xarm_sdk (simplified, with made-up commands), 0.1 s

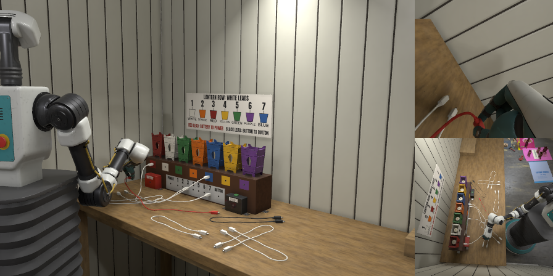R 578 -131 99, 52 4 -85, 40 87 29, 0, tips 15 36 124, 16 57 126, 6 45 62, -10 43 56, -22 42 51. Base. Camera -1012 -852 530, 97 21 -14, 21 -98 0
arm.set_servo_cartesian([577.6, -131.0, 98.6, 161.3, 25.9, 146.6])
arm.set_gripper_position(4)
arm.move_thumb(15.2, 35.9, 124.0)
arm.move_index(15.8, 57.3, 125.6)
arm.move_middle(6.5, 45.3, 62.3)
arm.move_ring(-10.1, 43.0, 56.0)
arm.move_little(-22.0, 41.9, 51.0)
base.move(0.0, 0.0, 0.0)

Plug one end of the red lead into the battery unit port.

arm.set_servo_cartesian([622.5, -126.3, 74.5, 162.1, 31.6, 143.5])
arm.set_gripper_position(0)
arm.move_thumb(18.2, 57.9, 115.0)
arm.move_index(19.8, 35.3, 116.6)
arm.move_middle(6.4, 45.3, 63.0)
arm.move_ring(-10.3, 43.2, 56.0)
arm.move_little(-21.5, 41.5, 51.3)
base.move(-0.1, -0.2, 0.0)
